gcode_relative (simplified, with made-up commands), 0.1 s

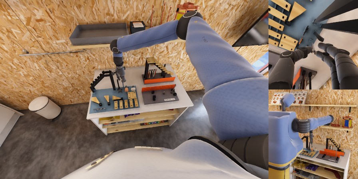R 800 11 158, 11 0 -99, 90 43 10, 14, tips 0 -15 175, 15 24 178, -15 19 176. Head -9 52. Camera 133 -15 839, 61 -9 -79, -15 -99 0

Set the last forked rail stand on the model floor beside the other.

G91 G1 X-0.4 Y-0.1 Z2.7 A0.0 B0.0 C0.0 S0.0
